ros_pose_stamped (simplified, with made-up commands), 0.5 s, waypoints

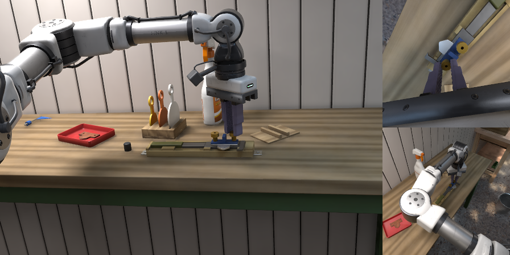R 734 153 60, 0 0 -100, -30 95 0, 17. Base. Camera 342 -650 401, 32 88 -35, 92 -37 -9
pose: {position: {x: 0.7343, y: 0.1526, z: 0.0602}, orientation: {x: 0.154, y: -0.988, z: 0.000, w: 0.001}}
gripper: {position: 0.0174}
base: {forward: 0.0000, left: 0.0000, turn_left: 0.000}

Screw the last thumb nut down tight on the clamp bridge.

pose: {position: {x: 0.7343, y: 0.1526, z: 0.0601}, orientation: {x: -0.420, y: -0.908, z: 0.000, w: 0.001}}
gripper: {position: 0.0105}
base: {forward: -0.0002, left: 0.0001, turn_left: 0.000}
